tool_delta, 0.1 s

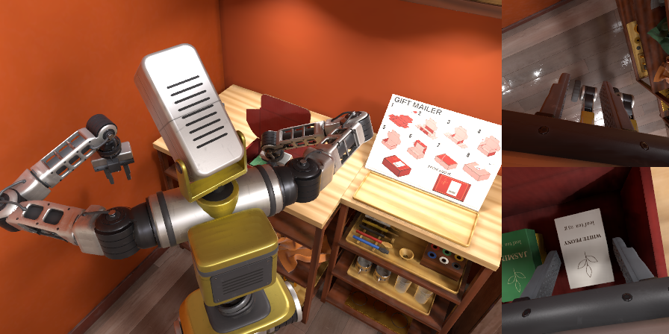R 102 987 1064, 24 91 33, 82 0 -58, 68. L -413 802 838, -5 99 13, 93 0 36, 40. Base. Camera 1036, -1 67 74, 100 2 0

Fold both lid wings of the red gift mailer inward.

R508500482 B500500500
